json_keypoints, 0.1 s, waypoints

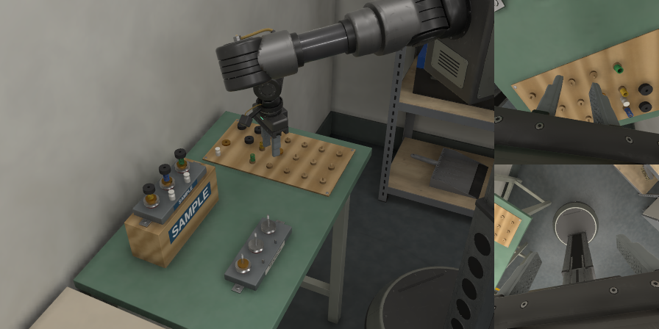R 305 -81 478, 0 0 -100, 0 -100 0, 110. L 298 508 110, 0 -1 -100, 99 12 0, 39. Base. Camera -889 999 1125, 72 -26 -64, -37 -93 -5
{"right": {"points": [305.1, -81.4, 598.3, 305.2, -16.5, 478.3, 305.2, -146.5, 478.3]}, "left": {"points": [297.7, 508.5, 230.3, 327.8, 511.1, 110.4, 268.8, 504.3, 110.2]}, "base": [0.0, 0.0, 0.000]}

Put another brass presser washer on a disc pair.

{"right": {"points": [305.4, -81.3, 598.2, 305.4, -16.4, 478.2, 305.5, -146.4, 478.2]}, "left": {"points": [325.6, 487.2, 226.4, 355.4, 491.5, 106.5, 296.8, 482.4, 106.2]}, "base": [0.6, 0.1, 0.000]}
